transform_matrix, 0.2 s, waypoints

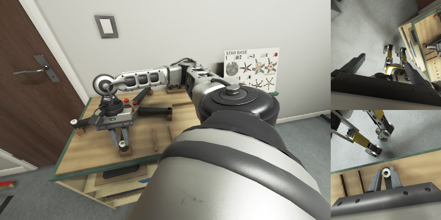R 329 -184 93, -23 25 -94, 75 67 0, 24. L 295 235 485, 0 0 -100, 0 -100 0, 110. Base. Head -60 42. Camera 82 -72 449, 37 -64 -67, -87 -50 0
right matrix: -0.625 0.746 -0.232 0.329 0.701 0.666 0.253 -0.184 0.343 -0.004 -0.939 0.093; gripper: 0.024
left matrix: 1.000 0.001 -0.001 0.295 0.001 -1.000 0.000 0.235 -0.001 0.000 -1.000 0.485; gripper: 0.110
base: 0.000 0.000 0.000
head: -1.048 0.732

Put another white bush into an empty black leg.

right matrix: -0.625 0.745 -0.232 0.329 0.701 0.667 0.253 -0.184 0.343 -0.004 -0.939 0.093; gripper: 0.035
head: -1.046 0.732
